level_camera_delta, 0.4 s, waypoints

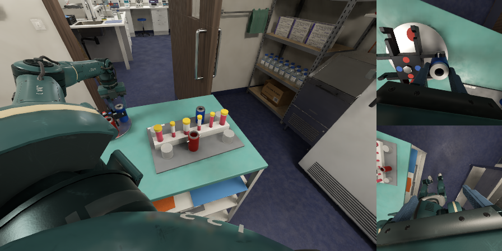R 313 -6 13, 0 100 0, 74 0 -67, 110. L -354 447 618, 1 100 -1, 93 -1 36, 46. Base. Head 42 43. Camera 549, 0 68 73, 100 0 0

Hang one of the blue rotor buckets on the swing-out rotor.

R500500500 L500499500500500500513 B500500500 E499500
